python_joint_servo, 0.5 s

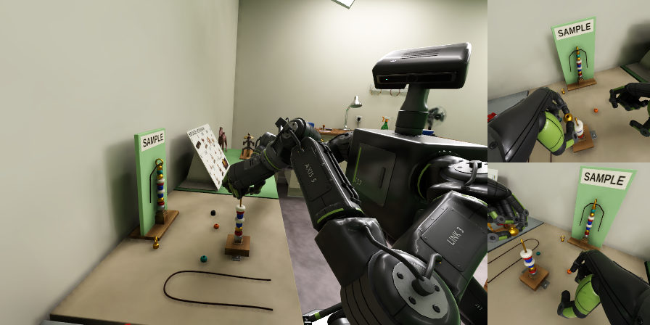R joints 53 48 -45 126 58 -72 68, 449 -91 110, -5 51 -86, 99 10 0, 25, tips 16 19 107, 16 75 108, 6 44 74, -10 40 66, -22 39 60. L joints 72 35 -53 122 56 -90 82, 463 41 175, 1 -43 -90, -100 -1 0, 7, tips 18 -31 106, 18 -61 108, 6 -45 62, -10 -43 56, -22 -42 51. Torso joints 296. Base. Camera 494 584 408, -5 -96 -26, -100 4 6
right.servo_j([0.917, 0.840, -0.792, 2.194, 1.019, -1.265, 1.192])
right.gripper.move(0.025)
right.move_thumb(0.016, 0.019, 0.107)
right.move_index(0.016, 0.075, 0.108)
right.move_middle(0.006, 0.044, 0.074)
right.move_ring(-0.010, 0.040, 0.066)
right.move_little(-0.022, 0.039, 0.060)
left.servo_j([1.251, 0.606, -0.933, 2.121, 0.982, -1.563, 1.429])
left.gripper.move(0.007)
left.move_thumb(0.018, -0.031, 0.106)
left.move_index(0.018, -0.061, 0.108)
left.move_middle(0.006, -0.045, 0.062)
left.move_ring(-0.010, -0.043, 0.056)
left.move_little(-0.022, -0.042, 0.051)
torso.move(0.296)
base.move(0.000, 0.000, 0.000)

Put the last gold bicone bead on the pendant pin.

left.servo_j([1.242, 0.564, -0.964, 2.111, 0.936, -1.562, 1.454])
left.gripper.move(0.000)
left.move_thumb(0.018, -0.035, 0.104)
left.move_index(0.019, -0.054, 0.104)
left.move_middle(0.006, -0.044, 0.063)
left.move_little(-0.021, -0.041, 0.052)
